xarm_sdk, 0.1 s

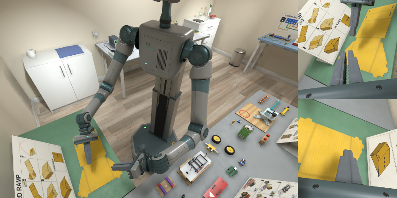R 701 -80 894, 51 54 -67, 86 -39 34, 0. L 659 101 982, 37 -79 -49, -89 -16 -42, 6. Base. Camera 850 404 1774, -63 -38 -68, -55 83 4
right.set_servo_cartesian([701.0, -80.0, 893.6, 153.3, -41.4, 84.2])
right.set_gripper_position(0)
left.set_servo_cartesian([658.5, 101.1, 982.2, -139.0, -50.0, -113.3])
left.set_gripper_position(39)
base.move(0.0, 0.0, 0.0)

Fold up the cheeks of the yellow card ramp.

right.set_servo_cartesian([700.9, -79.9, 893.6, 153.3, -41.4, 84.2])
left.set_servo_cartesian([678.2, 57.4, 927.7, -141.4, -45.6, -116.0])
left.set_gripper_position(0)
base.move(-0.1, -0.1, 0.0)
